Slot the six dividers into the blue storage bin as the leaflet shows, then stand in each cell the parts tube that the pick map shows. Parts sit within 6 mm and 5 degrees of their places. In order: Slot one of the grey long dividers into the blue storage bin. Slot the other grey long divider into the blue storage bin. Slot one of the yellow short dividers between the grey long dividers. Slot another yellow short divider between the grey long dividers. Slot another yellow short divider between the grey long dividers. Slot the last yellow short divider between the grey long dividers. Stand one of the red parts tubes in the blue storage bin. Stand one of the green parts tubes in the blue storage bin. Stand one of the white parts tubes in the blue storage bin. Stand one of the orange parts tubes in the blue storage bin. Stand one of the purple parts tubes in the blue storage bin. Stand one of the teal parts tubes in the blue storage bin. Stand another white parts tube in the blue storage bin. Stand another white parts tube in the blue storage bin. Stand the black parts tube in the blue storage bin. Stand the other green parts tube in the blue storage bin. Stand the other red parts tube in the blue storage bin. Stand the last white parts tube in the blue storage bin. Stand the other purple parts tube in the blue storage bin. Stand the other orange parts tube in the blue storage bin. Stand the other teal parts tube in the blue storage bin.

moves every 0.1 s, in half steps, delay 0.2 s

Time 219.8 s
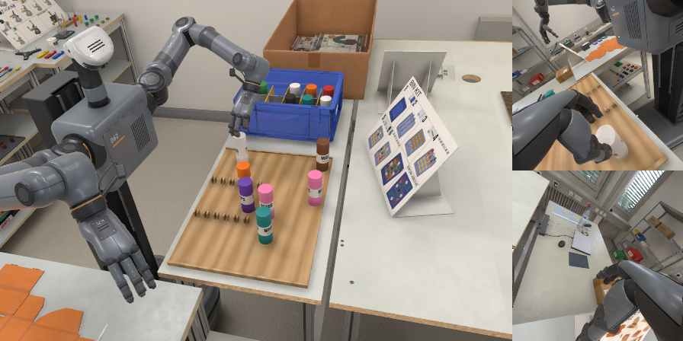C538 R426665386500600501564500423096t517487622i529606623m506607625r482607621e327643422 L467709571484598508534498594050t516487624i527420625m506420625r487460567e423646648

hold
L500500500
L500512500t500502500i500498500m500498500
L500532498500500502500
L500544498
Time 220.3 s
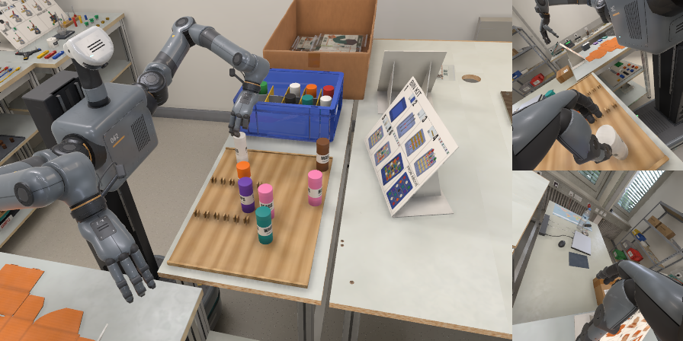C538 R426665386500600501564500423096t517487622i529606623m506607625r482607621e327643422 L467710571484598507534499594051t516487624i527419625m506420625r487460567e423646648

L502546500
L500534500
R500500500 L498516500
hold
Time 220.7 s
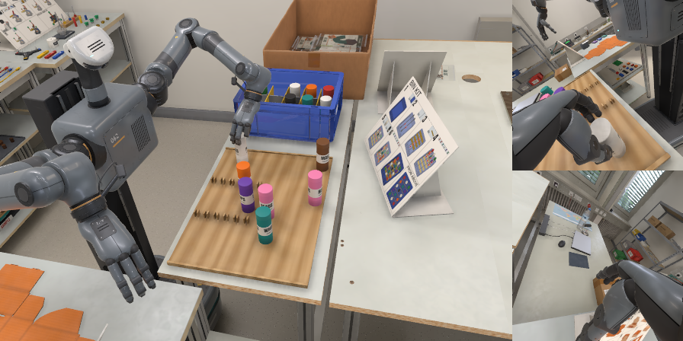C538 R426665386500600501564500423096t517487622i529606623m506607625r482607621e327643422 L467719570483598507534499594054t516488624i527418625m506418625r487460567e425648647

hold
hold
Lt500495500i500505500m500505500
hold
Lt500495500i500505500m500505500
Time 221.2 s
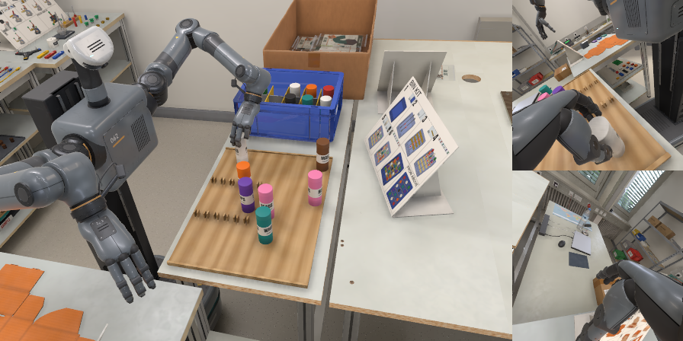C538 R426665386500600501564500423096t517487622i529606623m506607625r482607621e327643422 L467719570483598507534499594052t516487624i527419625m506419625r487460567e425648647

Lt500496500i499506500m500505500
Lt500496500i499506500m500505500
Lt500496500i499506500m500506500
Lt500501500i500501500m500506500
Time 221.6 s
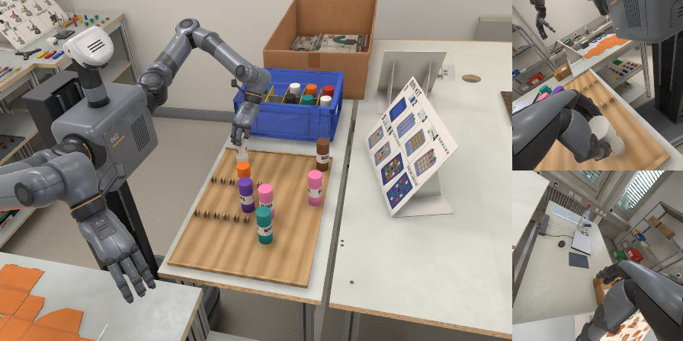C538 R426665386500600501564500423096t517487622i529606623m506607625r482607621e327643422 L467719570483598507534499594041t516483624i526425625m506426625r487460567e425648647

Lt501495499i500503499m500502499
Lt501486498i499507499m500504498r500500498
Lt501483497i499507498m500504498r500500497
L500486502m500505498
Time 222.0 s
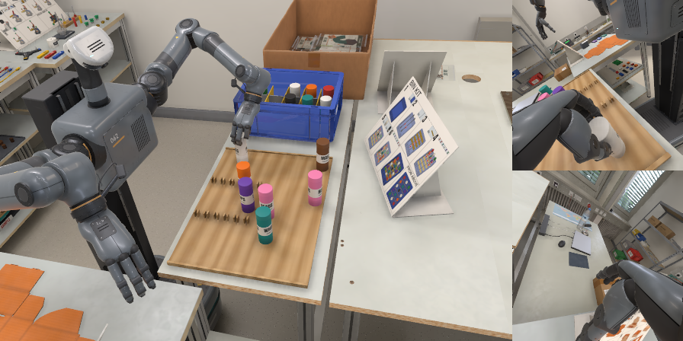C538 R426665386500600501564500423096t517487622i529606623m506607625r482607621e327643422 L467719570483598507534499594038t517483624i526428625m506428625r487460566e425648647

L500464500t502484497i499509498m500507498r500500497
L500434500m500508498r500500497
L498404502r500500497
L500388510500498500500t502483497i499510498m500508498r500500497
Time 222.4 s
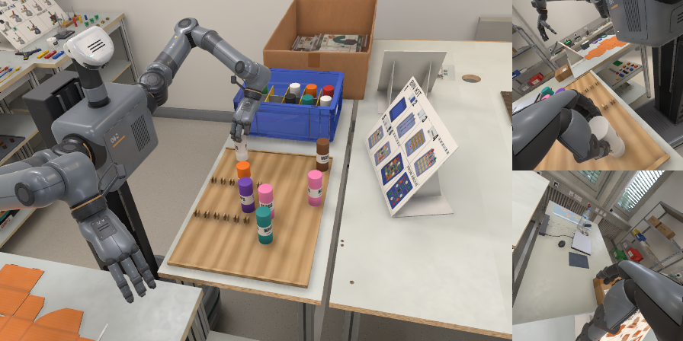C538 R426665386500600501564500423096t517487622i529606623m506607625r482607621e327643422 L467712570483598507534499594037t516481623i526427625m506428624r487460562e423647647

L502382525500494502500t502481496i499511498m500509497
L506388546500488502500t502479496i499512498m500510497r500499497
L511402569500482502500
L515420590500478502500m500509497e458500511
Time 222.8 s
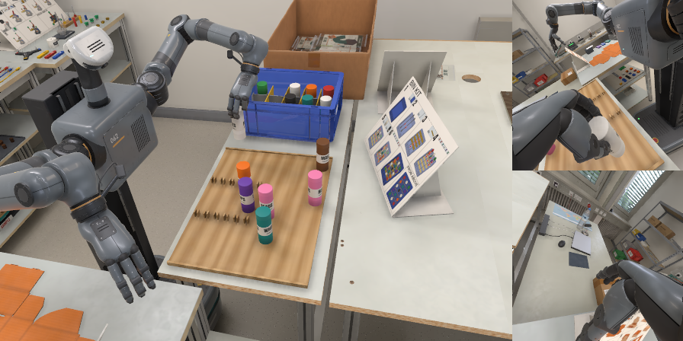C538 R426665386500600501564501423096t517487622i529606623m506607625r482607621e327643422 L468687576483598507529499596036t516481624i526428625m506429624r487459559e417644649

L519442605500476502500t502479495r500499499
L523460616500474500500
L524476622502474500500
L523484624502474500500
